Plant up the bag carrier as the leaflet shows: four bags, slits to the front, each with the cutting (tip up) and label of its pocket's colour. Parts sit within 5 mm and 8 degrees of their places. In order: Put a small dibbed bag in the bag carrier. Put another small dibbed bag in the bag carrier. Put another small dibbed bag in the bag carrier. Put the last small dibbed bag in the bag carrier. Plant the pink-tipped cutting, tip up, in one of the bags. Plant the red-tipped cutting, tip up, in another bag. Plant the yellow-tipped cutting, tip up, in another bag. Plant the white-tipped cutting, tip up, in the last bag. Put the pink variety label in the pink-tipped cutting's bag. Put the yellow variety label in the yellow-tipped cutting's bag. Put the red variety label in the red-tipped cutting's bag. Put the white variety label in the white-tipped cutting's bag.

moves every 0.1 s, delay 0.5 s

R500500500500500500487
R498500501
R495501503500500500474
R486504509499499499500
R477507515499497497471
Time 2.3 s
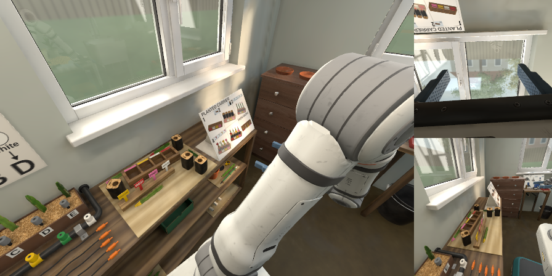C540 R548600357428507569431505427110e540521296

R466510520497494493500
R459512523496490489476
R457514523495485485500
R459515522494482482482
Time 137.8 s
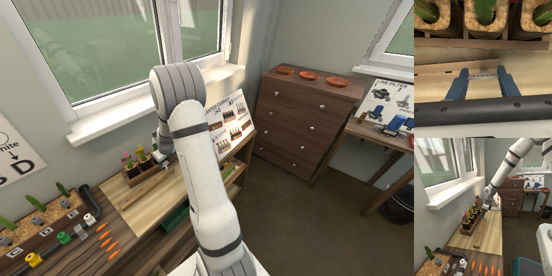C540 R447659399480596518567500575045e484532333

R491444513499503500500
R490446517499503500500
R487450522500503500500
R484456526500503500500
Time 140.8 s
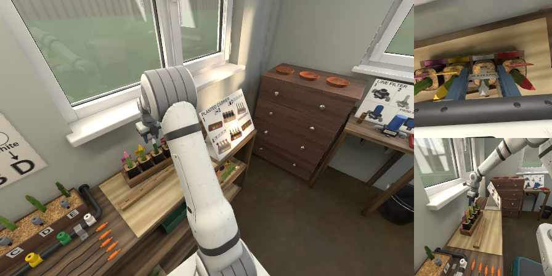C540 R430636419482596521576500565045e479534334

R500502500
R500503500
R500503500
R500504500
R500505500
R500504500
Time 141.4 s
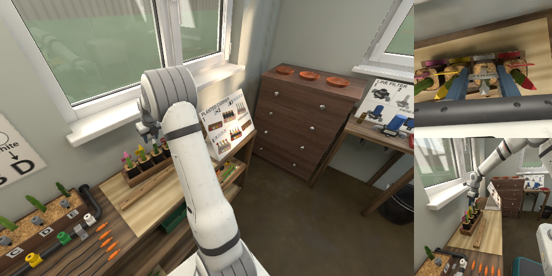C540 R430636419481596521576501565045e479534335

hold
R501500499
hold
R500500500
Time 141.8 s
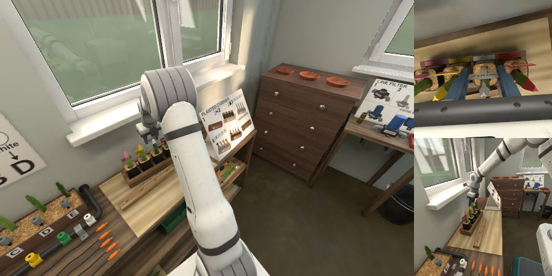C540 R430637419481596521576501565045e479535335

R500502500
R500507500
R500513500
R500517500
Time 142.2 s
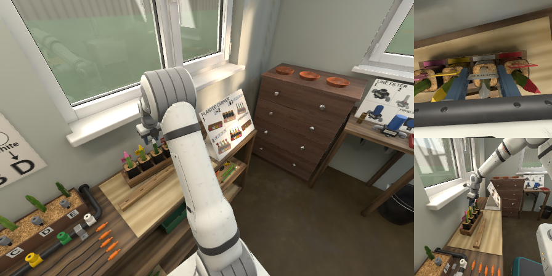C540 R430638419481596521576501565045e479535335

R500516500
R500512500
R500506500
R500502500
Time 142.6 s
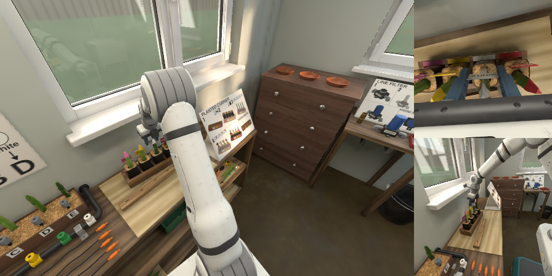C540 R430640419481596521576501565045e478535336

R500501500501500500510
R500500500501500500509
hold
hold
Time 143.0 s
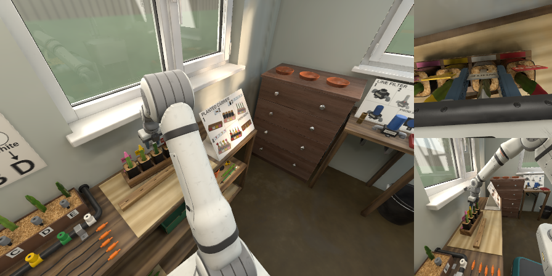C540 R430646419481596521576501565045e477538338

hold
hold
hold
hold
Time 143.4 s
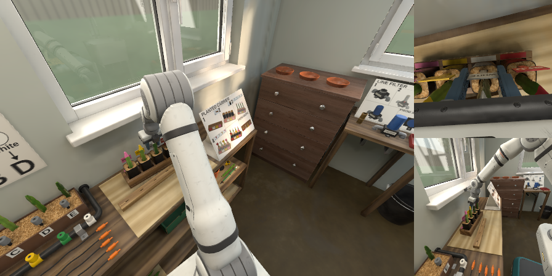C540 R430647419481596522576500565046e477538338

R501497499
R502493498
R504484496
R506476493500500499513
R510468486
R514464478501500499521
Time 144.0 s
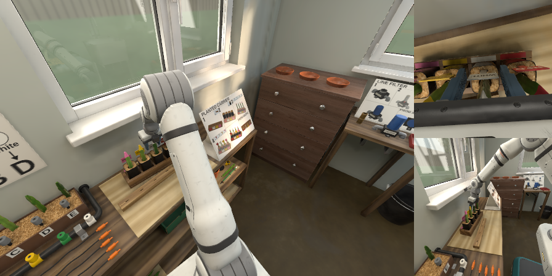C540 R430647419481596522576500565054e477538338

R518469469
R521477462502501499500
R523486458502501498500
R523491457502500498500
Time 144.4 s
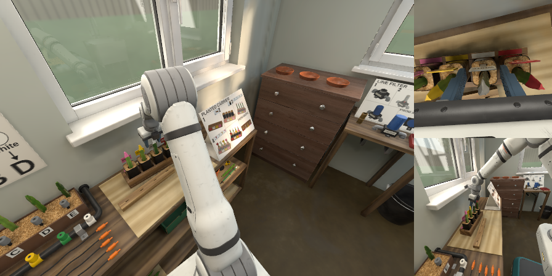C540 R432641417482596522576500565054e479535335

R519496461
R515498469500500499500
R510500480
R506500488
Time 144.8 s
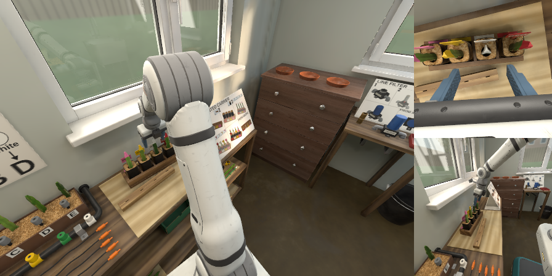C540 R438629406483596524577498564075e486525321

R502500495500500500500
hold
hold
hold
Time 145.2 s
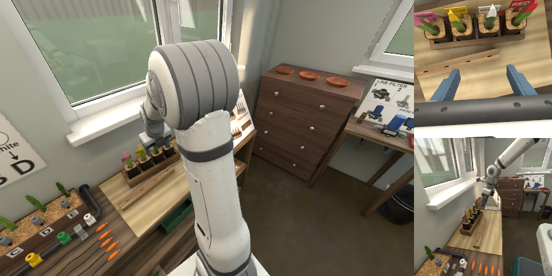C540 R446626389485595526577495564075e493519307

hold
hold
hold
hold
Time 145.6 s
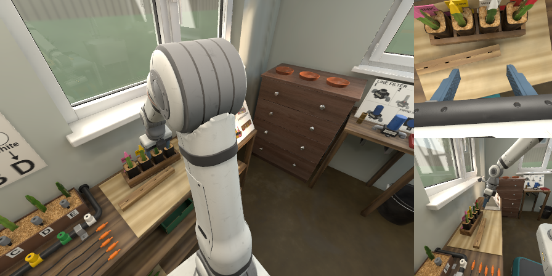C540 R447626387485595526577495564075e495518304

hold
hold
hold
hold
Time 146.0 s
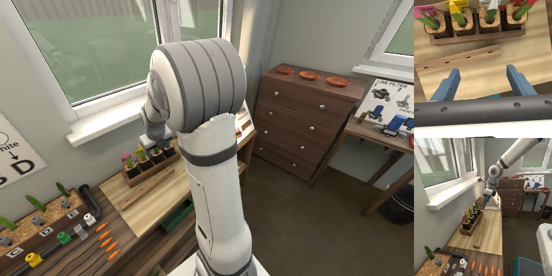C540 R447626387485595526577495564075e495518305

hold
hold
hold
hold
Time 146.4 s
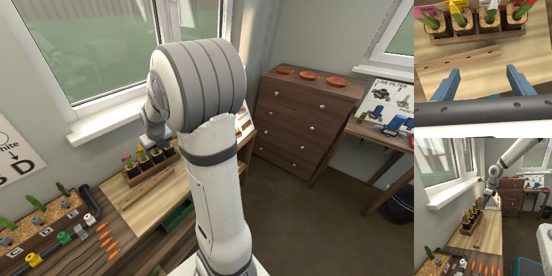C540 R447626387485595526577495564075e495518305

done
